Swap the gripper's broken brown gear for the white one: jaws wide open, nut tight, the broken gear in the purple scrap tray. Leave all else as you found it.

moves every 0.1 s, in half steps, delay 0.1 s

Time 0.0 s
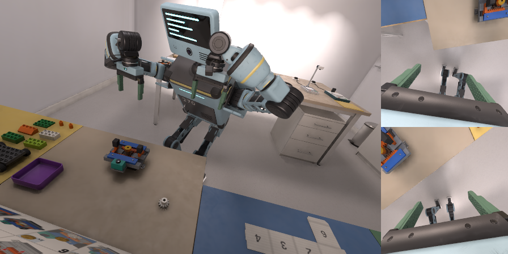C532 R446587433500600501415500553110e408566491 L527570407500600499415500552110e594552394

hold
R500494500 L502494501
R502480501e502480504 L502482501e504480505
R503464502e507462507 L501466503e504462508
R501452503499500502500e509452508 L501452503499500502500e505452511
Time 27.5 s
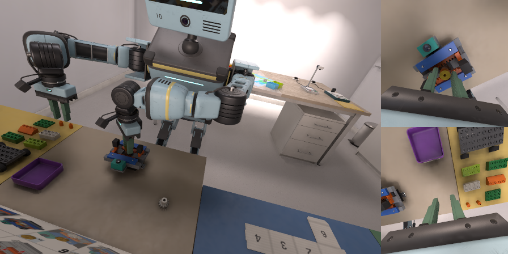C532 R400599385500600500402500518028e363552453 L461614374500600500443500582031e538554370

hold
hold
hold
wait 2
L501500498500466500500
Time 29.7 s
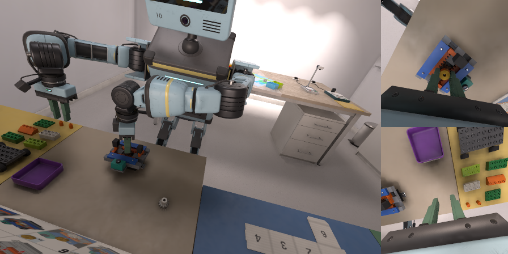C532 R400599385500600500402500518028e363551453 L460614374500600500536500407023e537549371

L503500499501388498500
L503500499501388498500
L502500501501388498500e499488502
Re499498502 L502500501503388499500
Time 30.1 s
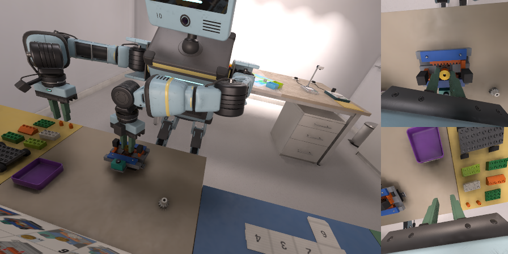C532 R400599385500600500402500518028e363551453 L460614374500600499593500464023e537548371

L502500501503388499500
L502500501501388498500
L502500501501390498500
L502500501501398498500
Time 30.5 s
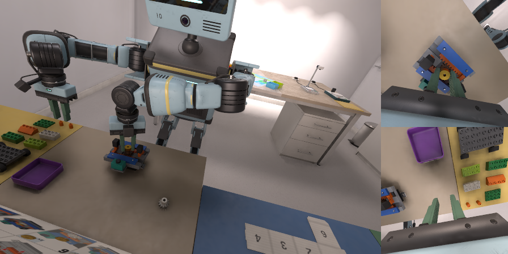C532 R400599385500600500402500518028e363551453 L461614374500600500589500545023e537545371

L500500500501408498500
L500500500501442498500
L500500500501476498515
L500500500500492500508
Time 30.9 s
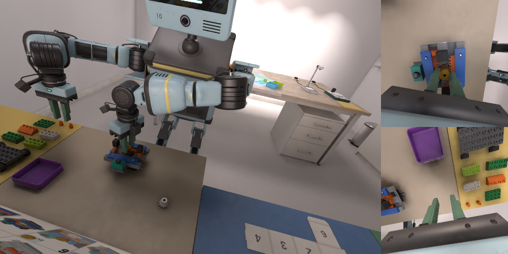C532 R400599385500600500402500518028e363551453 L461614374500600500545501589023e537544372

L500500500500506500500
L500500500500546500500
L500500500500584500500
L500500500500602500500
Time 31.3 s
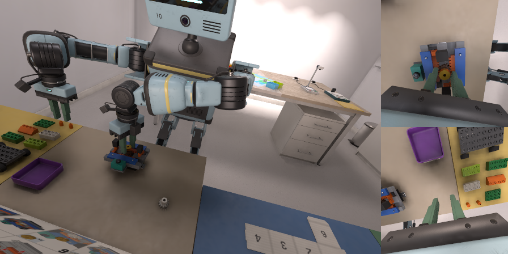C532 R400599385500600500402500518028e363551453 L461614374500600500555500584031e537544372

L500500500500608500500
L500500500500608500500
L500500500500608500500
L500500500499608502500e501504498
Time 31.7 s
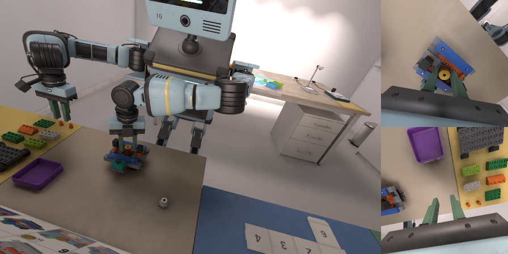C532 R400599385500600500402500518028e363551453 L461614374500600500598500520031e537547371

L500500500499608502500
L500500500500608500500
L500500500500608500500
L500502500500606500500
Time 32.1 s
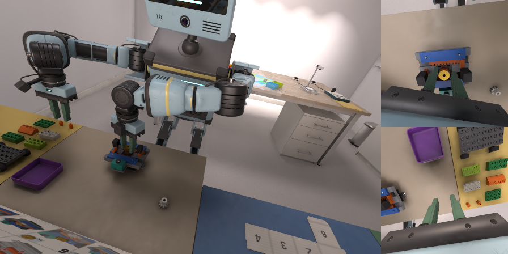C532 R400599385500600500402500518028e363551453 L461613374500600500582500443031e537548371

L500500500499608502500
L500500500499608502500
L500500500500608500500
L500500500500608500500
